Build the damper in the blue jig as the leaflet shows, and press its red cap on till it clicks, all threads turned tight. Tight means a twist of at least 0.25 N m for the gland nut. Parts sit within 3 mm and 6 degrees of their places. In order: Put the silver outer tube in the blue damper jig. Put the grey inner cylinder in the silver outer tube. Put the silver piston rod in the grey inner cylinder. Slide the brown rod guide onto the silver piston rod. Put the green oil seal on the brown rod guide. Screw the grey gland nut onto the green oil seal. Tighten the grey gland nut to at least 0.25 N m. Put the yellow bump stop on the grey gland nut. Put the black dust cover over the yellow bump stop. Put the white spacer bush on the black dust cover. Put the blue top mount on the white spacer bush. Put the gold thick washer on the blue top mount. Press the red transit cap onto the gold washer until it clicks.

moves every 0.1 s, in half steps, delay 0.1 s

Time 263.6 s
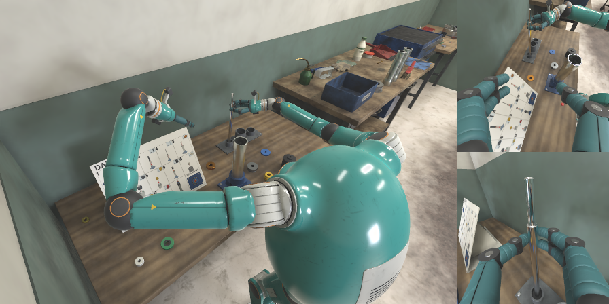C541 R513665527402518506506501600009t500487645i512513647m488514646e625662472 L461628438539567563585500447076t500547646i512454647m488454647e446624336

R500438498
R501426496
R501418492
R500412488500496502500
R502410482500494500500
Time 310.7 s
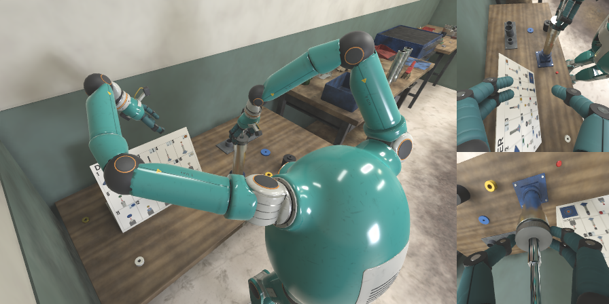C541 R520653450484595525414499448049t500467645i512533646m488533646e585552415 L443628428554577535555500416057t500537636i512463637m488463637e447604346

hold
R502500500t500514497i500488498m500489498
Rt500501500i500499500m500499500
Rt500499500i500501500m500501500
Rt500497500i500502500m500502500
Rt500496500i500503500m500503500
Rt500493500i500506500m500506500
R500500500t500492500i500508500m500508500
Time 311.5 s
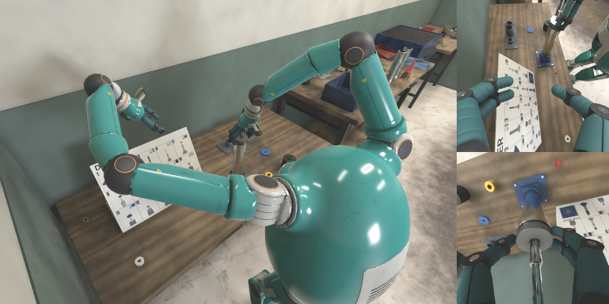C541 R520653450483595525414499448055t500464645i512537647m488537647e585552415 L443628428554577535555500416057t500537636i512463637m488463637e447605346

Ri500505500
Rm500503500
hold
R500500500500492500500m500499500
R502500500498474500500e524498545
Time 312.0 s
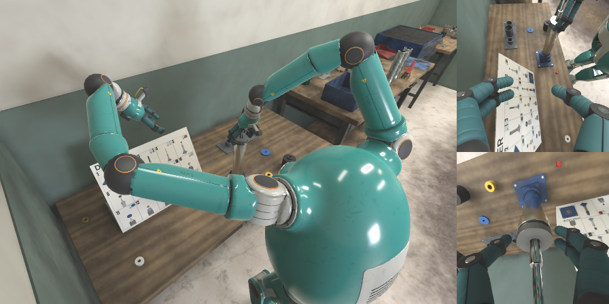C541 R520653450484595525415499448070t500457645i512543647m488544647e585552415 L443628428554577535555500416057t500537636i512463637m488463637e447605346

R502500500498450500500e543502585
R502502502498430500500e560516619
R502500502498412502500e571540646
R501500504498400502500e571564648
R499498506501394504500
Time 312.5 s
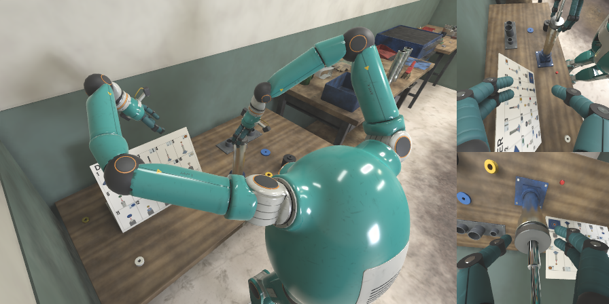C541 R521653450472596510461498408069t500456645i512543647m488543647e602560448 L443628428554577535555500416057t500537636i512463637m488463637e447604346

R499502506500390502500
R497498504500390502500
R494500503498390502500
R494500503498390502500
R494500501500388502500
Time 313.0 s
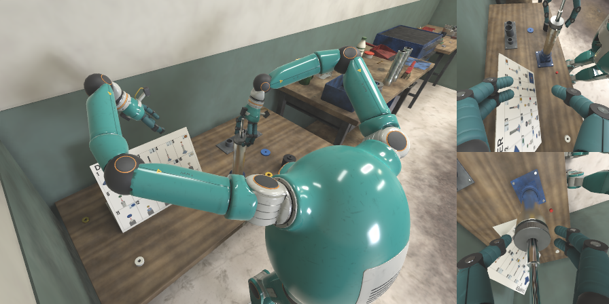C541 R520653451477596481560498420069t500456645i512543647m488543647e605583468 L443628428554577535555500416057t500537636i512463637m488463637e447605346

R494500501500390502500e452552506
R494502499500390502500
R496502499500390502500
R496500499500390502500e436526474
R496500497500388502500e435512464
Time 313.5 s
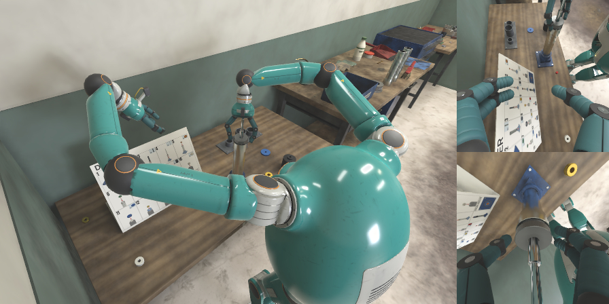C541 R520653451505595471599498511069t500456645i512543647m488543647e590595466 L443628428554577535555500416057t500537636i512463637m488463637e447605346

R495500495500388502500
R498502496500390502500
R498500496500390502500
R498500496500390502500e470494472
R499500494500388500500
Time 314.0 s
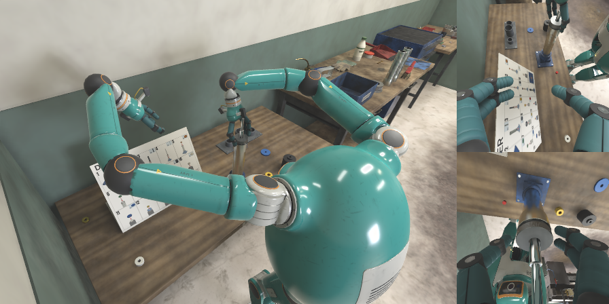C541 R519653450526596487549499587069t500456645i512543647m488543647e579597459 L443628428554577535555500416057t500537636i512463637m488463637e447605346

R501500494500390500500
R503500496498390502500
R504500498498390502500
R506500497498390502500e524484515
R506500497498392502500
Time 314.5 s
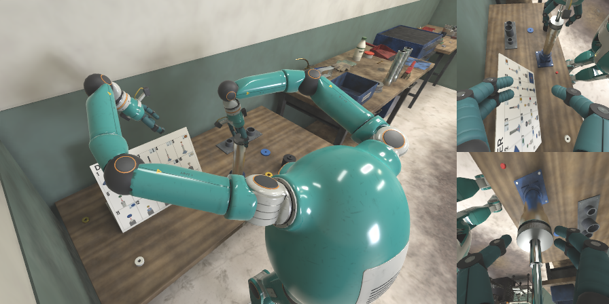C541 R520653449523596519439498580069t500456645i512543647m488543647e580593458 L443628428554577535555500416057t500537636i512463637m488463637e447605346

R506500497500392500500
R504502499500400500500
R504500499498414500500
R504500499498430500500
R502500500500450500500
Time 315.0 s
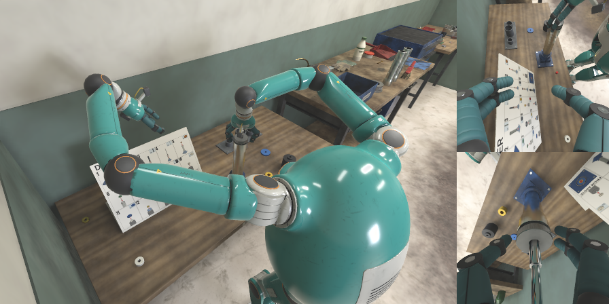C541 R520653449499595530400499500069t500456645i512543647m488543647e589593465 L443628428554577535555500416057t500537636i512463637m488463637e447605346

R500500500500470500500
hold
R500500500498498500500
hold
R500500502500500500500
